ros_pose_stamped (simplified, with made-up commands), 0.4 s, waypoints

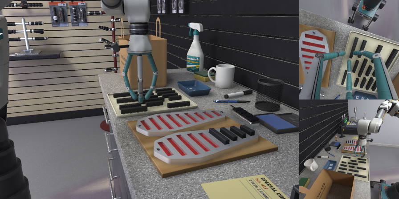R 513 -55 59, 0 0 -100, 11 99 0, 30, tips 0 -21 200, 18 11 200, -19 11 199. Base. Camera 432 -833 323, 13 94 -33, 99 -14 -1
pose: {position: {x: 0.5132, y: -0.0554, z: 0.0594}, orientation: {x: 0.054, y: 0.999, z: -0.002, w: 0.001}}
gripper: {position: 0.0300}
thumb: {thumb_x: 0.0000, thumb_y: -0.0210, thumb_z: 0.1997}
index: {index_x: 0.0184, index_y: 0.0111, index_z: 0.1996}
middle: {middle_x: -0.0188, middle_y: 0.0108, middle_z: 0.1994}
base: {forward: 0.0000, left: 0.0000, turn_left: 0.000}

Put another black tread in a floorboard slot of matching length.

pose: {position: {x: 0.4810, y: -0.0083, z: 0.0470}, orientation: {x: -0.064, y: 0.998, z: 0.001, w: 0.001}}
gripper: {position: 0.0304}
thumb: {thumb_x: 0.0000, thumb_y: -0.0210, thumb_z: 0.1998}
index: {index_x: 0.0190, index_y: 0.0107, index_z: 0.1995}
middle: {middle_x: -0.0189, middle_y: 0.0108, middle_z: 0.1994}
